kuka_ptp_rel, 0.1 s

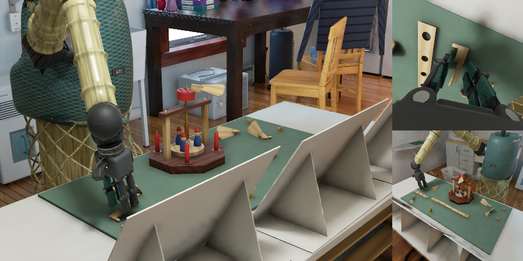R joints 131 19 -18 86 15 -49 55, 764 -518 53, -3 19 -98, -100 2 3, 37. Torso joints 571. Base. Camera 1743 -1377 702, -61 72 -34, 77 64 -2

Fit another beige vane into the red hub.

PTP_REL {A1 -0.25, A2 0.10, A3 0.10, A4 0.06, A5 0.04, A6 0.32, A7 -0.10}
